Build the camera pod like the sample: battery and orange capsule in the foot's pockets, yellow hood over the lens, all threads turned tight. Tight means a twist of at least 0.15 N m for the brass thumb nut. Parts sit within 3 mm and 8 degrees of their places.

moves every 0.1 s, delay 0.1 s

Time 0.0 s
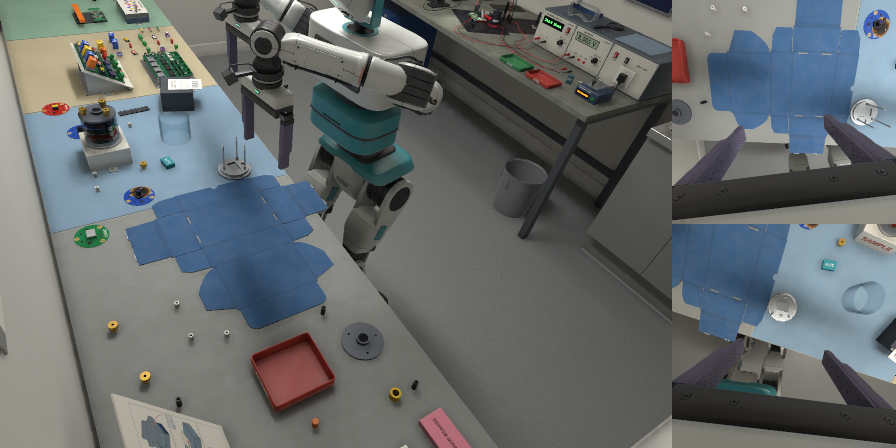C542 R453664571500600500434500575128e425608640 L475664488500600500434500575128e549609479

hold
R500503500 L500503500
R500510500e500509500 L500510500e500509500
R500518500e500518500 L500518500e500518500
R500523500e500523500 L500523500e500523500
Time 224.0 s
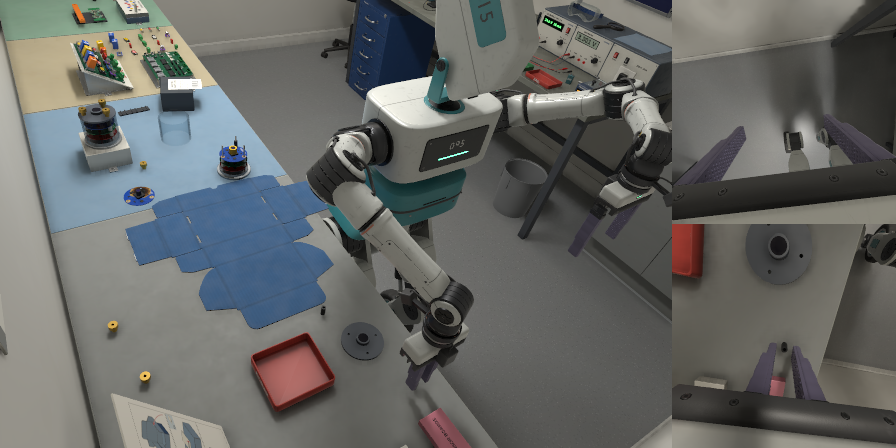C542 R567729382500600501583499556025e513628422 L668678448500600500414500449128e689622519

R500512500
R500507500
hold
hold
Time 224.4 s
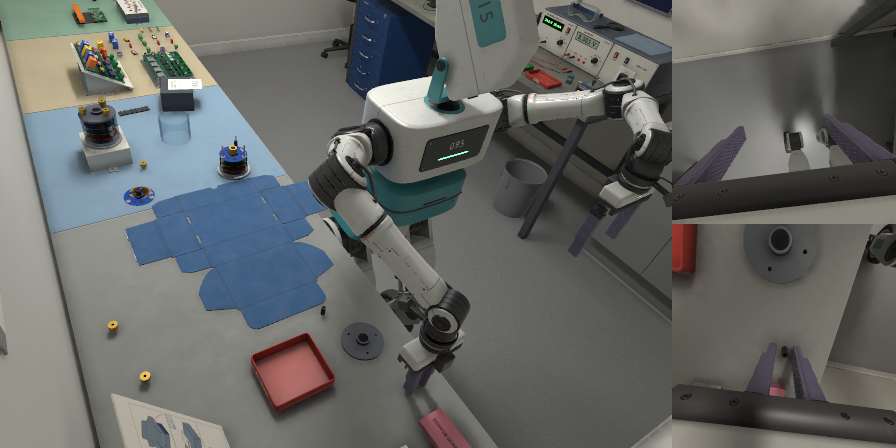C542 R567732382500600501583500556025e514629421 L668678448500600500414500449128e689622519

R500500500500500500475
hold
hold
hold
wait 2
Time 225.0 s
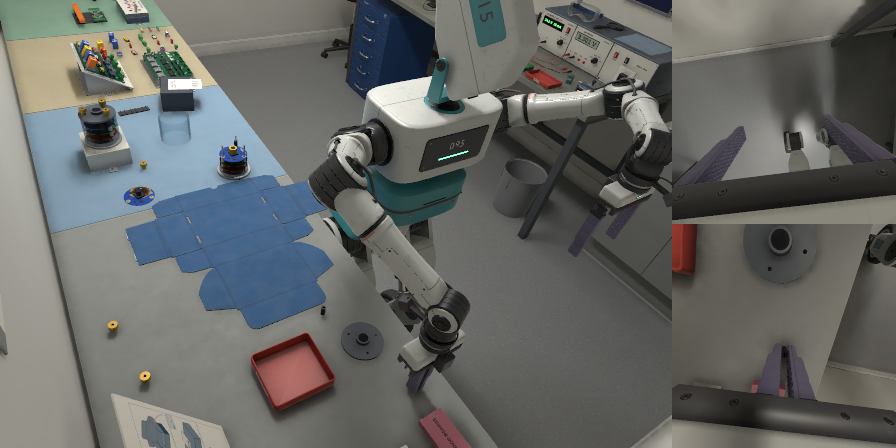C542 R567732382500600501583500556009e514629421 L668678448500600500414500449128e689622519

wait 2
R500492500
R500483500500499500500
R499476501500493500500
R498473501500487500500
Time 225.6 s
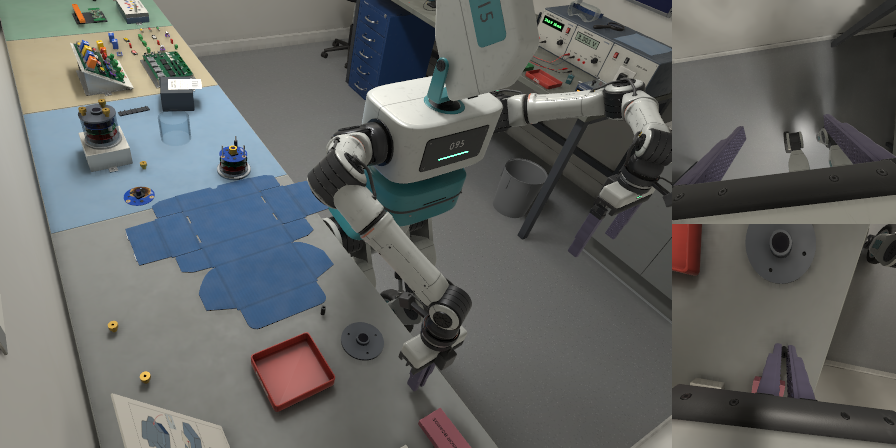C542 R567727382500600500582500558009e512627423 L668678448500600500414500449128e689622519

R494473503500484500500
R491474505500483501500
R488476507500482501500e481496508
R485478509500482500500
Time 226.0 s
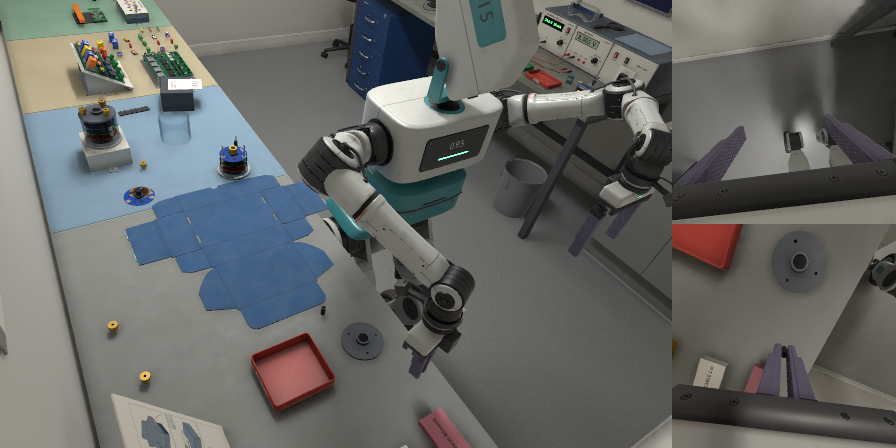C542 R564715383500600500565500576009e505623426 L668678448500600500414500449128e689622519

R482480510501482500500
R480482511501482500500
R479485511500482500500
R478487512500482501500
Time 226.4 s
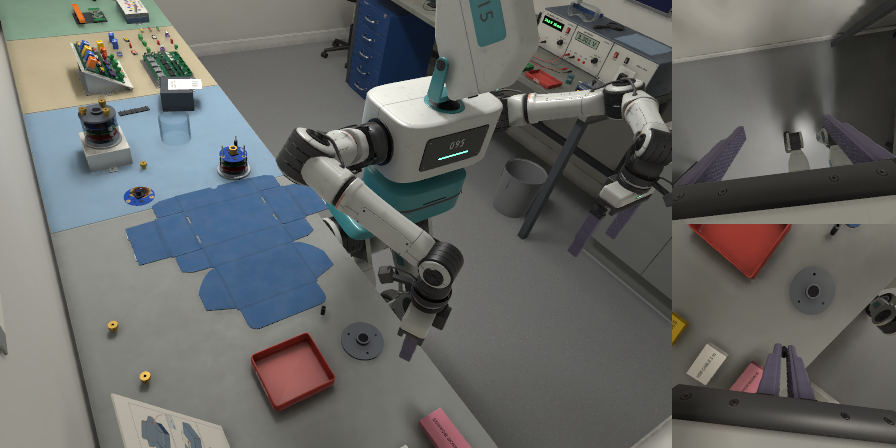C542 R556707388501600500541500591009e494623431 L668678448500600500414500449128e689622519

R477489513501482501500
R477490513501482501500
R476492513500482500500
R476493514500482500500
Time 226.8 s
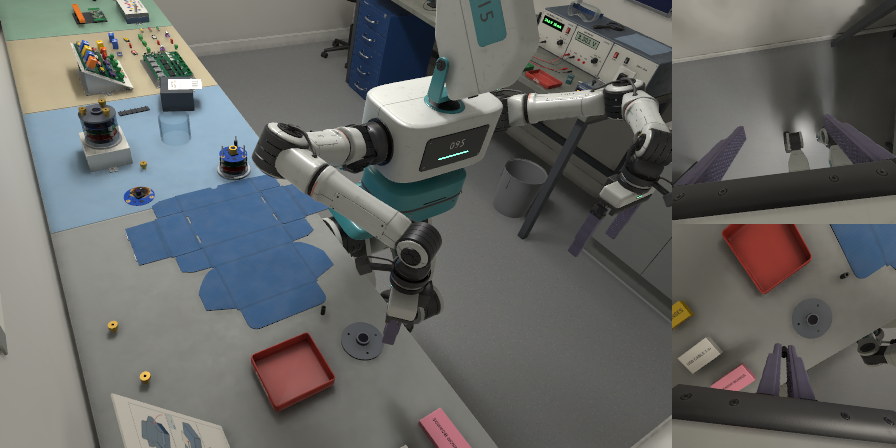C542 R546702393500600500514500599009e482627436 L668678448500600500414500449128e689622519

R475495514501482501500
R475496513501482501500
R475498514501483501500
R476500514500485501500
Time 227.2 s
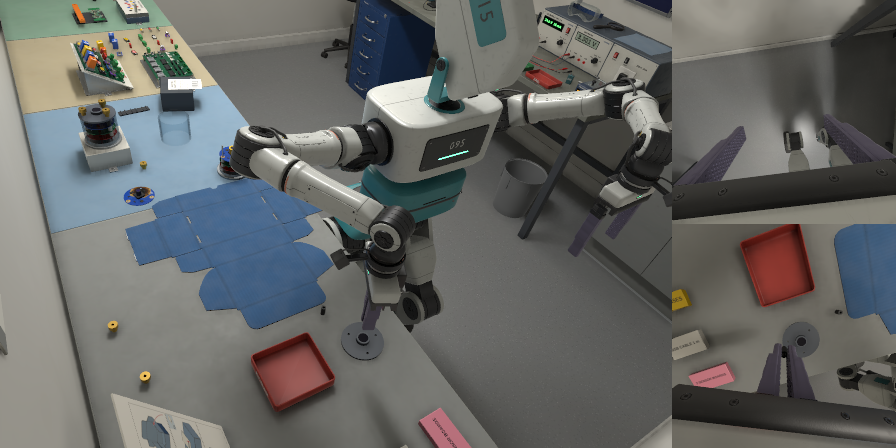C542 R534699398501600500486500599009e471635442 L668678448500600500414500449128e689622519

R480503511500491501500
R485506508
R492504504
R498501501500500500500
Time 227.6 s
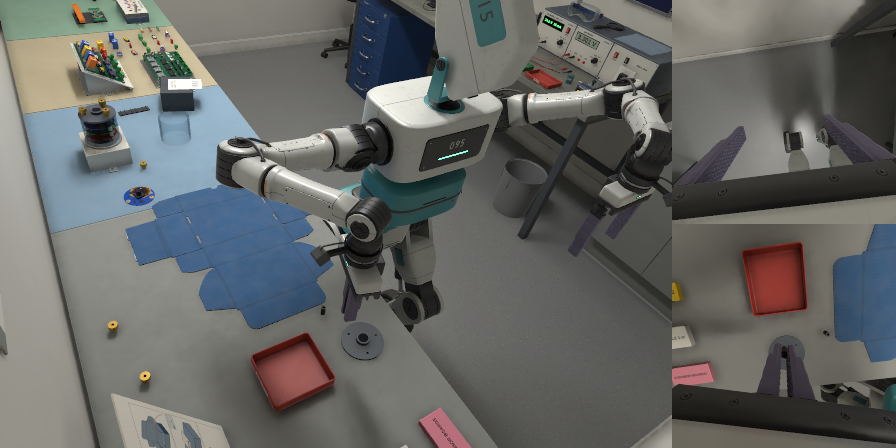C542 R526701403500600500475500597009e466644446 L668678448500600500414500449128e689622519

R500500500
hold
hold
B496500500
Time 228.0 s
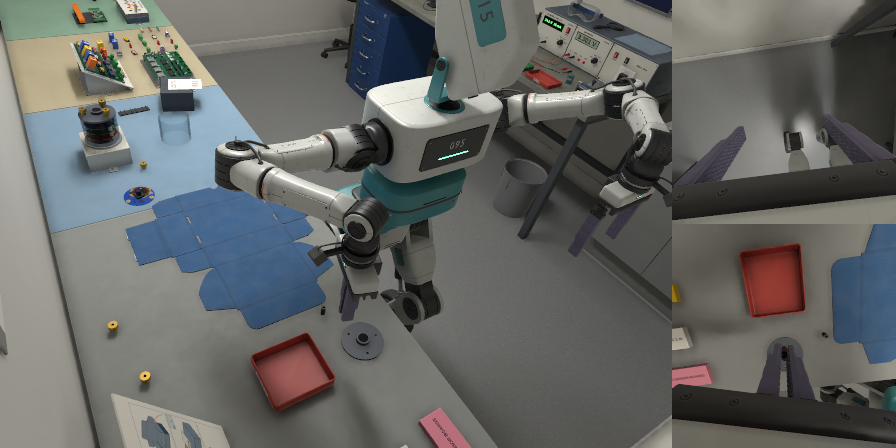C542 R526701403500600500475500597009e466644446 L668678448500600500414500449128e689622519

B491500500
B484500500
B478500500
B471500500
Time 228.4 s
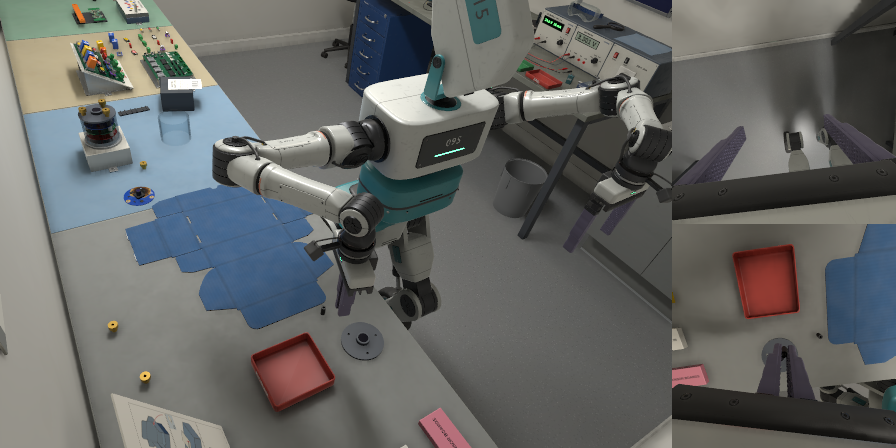C542 R523701408500600500475500597009e462644451 L664679453500600500414500449128e686622524

B466500500
B460500500
B455500500
B450500500
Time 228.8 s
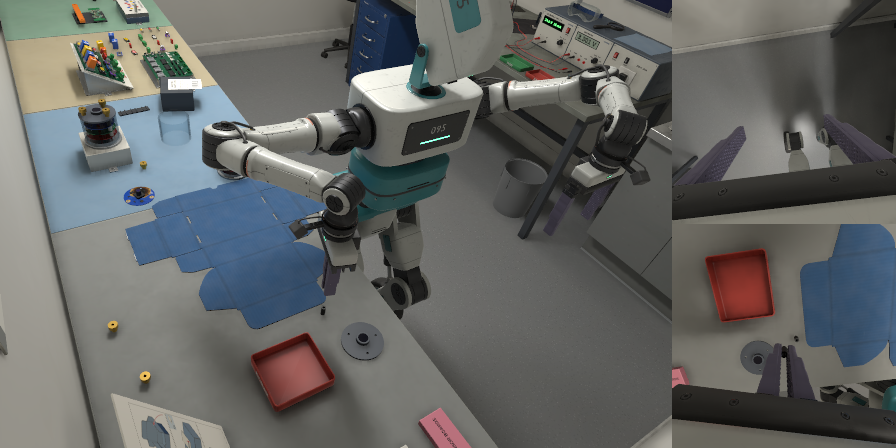C542 R514701423500600500475500597009e454644466 L656679468500600500414500449128e677622539

B446500500
B442500500
B438500500
B435500500
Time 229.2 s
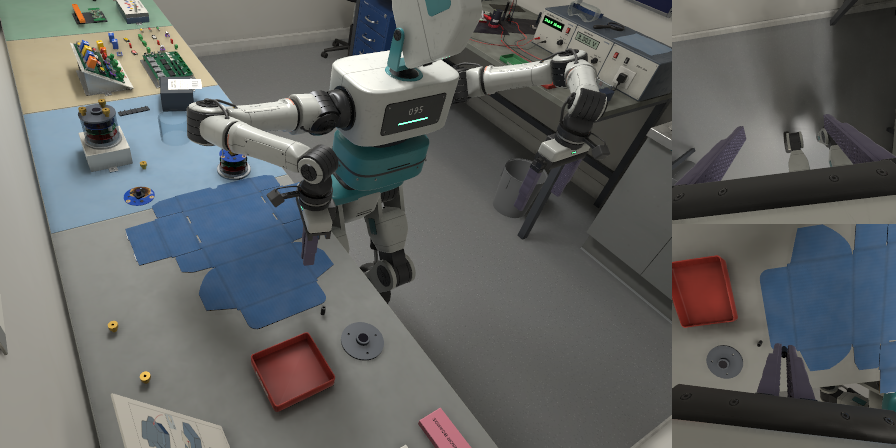C542 R501701445500600500475500597009e441644488 L643679490500600500414500449128e664622561

B433500500
B431500500
B429500500
B428500500
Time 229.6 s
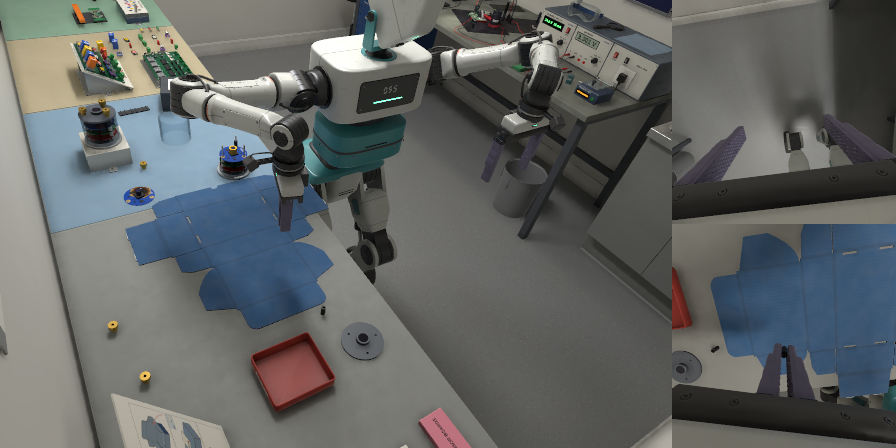C542 R486701471500600500475500597009e425644514 L627678517500600500414500449128e649622588

B429500500
B429500500
B430500500
B431500500
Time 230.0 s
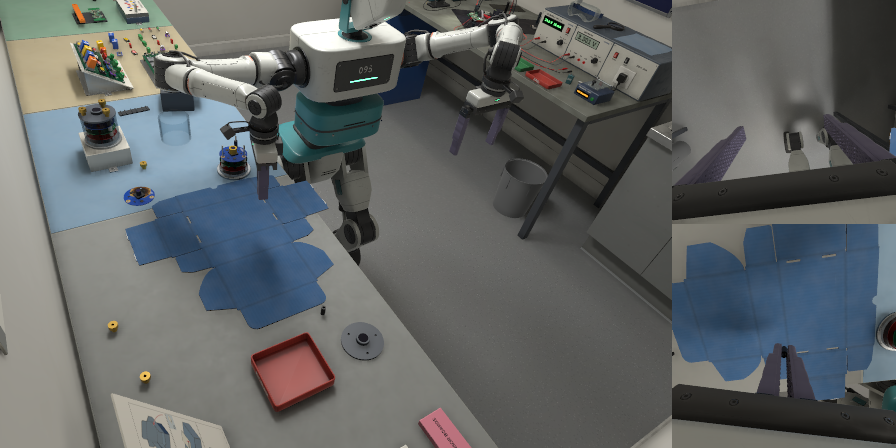C542 R470701499500600500475500597009e409644542 L611678544500600500414500449128e633622615

B434500499
B437500499
B440500500
B443500501
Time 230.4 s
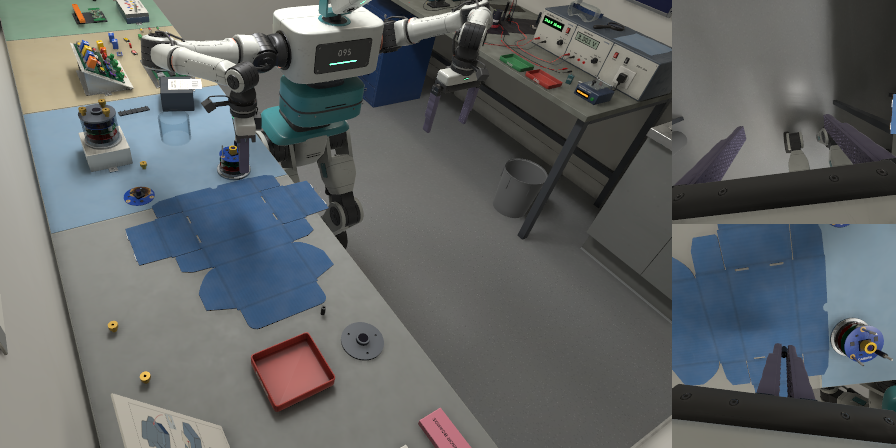C542 R455701523500600500475500597009e394644566 L596678568500600500414500449128e618622639

B447500500
B452500500
B457500500
B462500500
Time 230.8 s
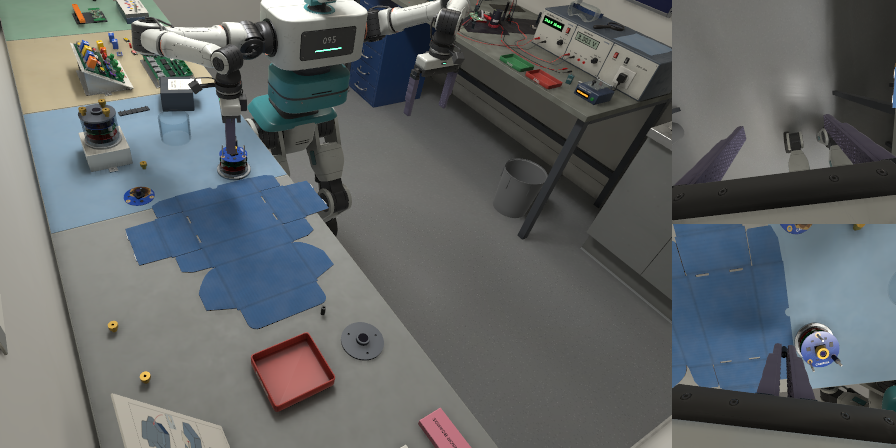C542 R444701542500600500475500597009e383644585 L585678587500600500414500449128e607622658

B468500500
B474500500
B481500500
B487500500
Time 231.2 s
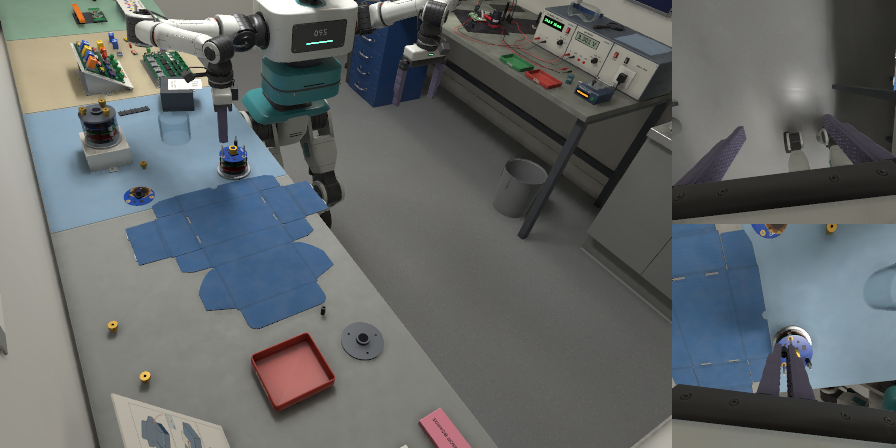C542 R438701552500600500475500597009e377644595 L579678598500600500414500449128e601622668

B493500500
hold
hold
hold
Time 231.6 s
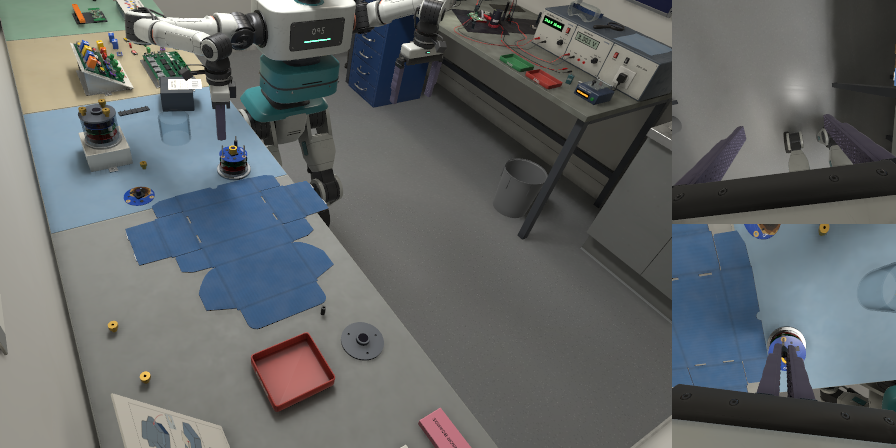C542 R437701554500600500475500597009e376644597 L578678599500600500414500449128e600622670

hold
hold
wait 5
R500500499
hold
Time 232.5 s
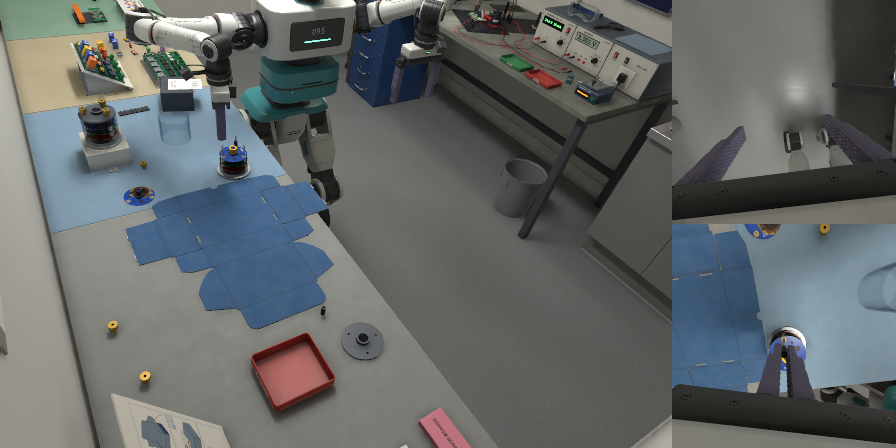C542 R437701554500600500475500597009e376644597 L578678599500600500414500449128e600622670

hold
hold
R501506500
R501511499
R501511499
